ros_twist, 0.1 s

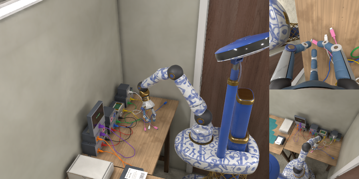R 405 -102 919, -32 31 -89, 66 -60 -45, 20, tips 0 -18 146, 16 9 147, -15 9 147. Base. Camera 140 1453 2189, 20 -82 -54, -98 -21 -4

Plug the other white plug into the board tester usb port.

twist: {linear: {x: -0.049, y: -0.005, z: -0.074}, angular: {x: -0.12, y: -0.09, z: 0.22}}
gripper: {position: 0.021}
thumb: {thumb_x: 0.000, thumb_y: 0.000, thumb_z: 0.000}
index: {index_x: 0.000, index_y: 0.000, index_z: 0.000}
middle: {middle_x: 0.000, middle_y: 0.000, middle_z: 0.000}
cmd_vel: {linear: {x: 0.000, y: 0.000}, angular: {z: 0.00}}
